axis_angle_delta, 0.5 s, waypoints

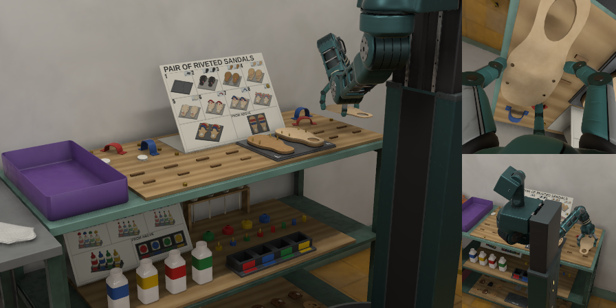R -249 -471 92, 0 0 -100, 99 -10 0, 109, tips 0 -67 153, 46 27 153, -59 34 153. Base. Camera 1256 1039 636, -53 -78 -32, -82 57 -1

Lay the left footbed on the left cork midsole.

position: 0.0 0.0 0.0; gripper: 9.4; thumb: 0.0 1.5 0.0; index: -1.1 -1.4 -0.2; middle: 1.1 -1.3 0.1
base: 7.1 0.0 0.0
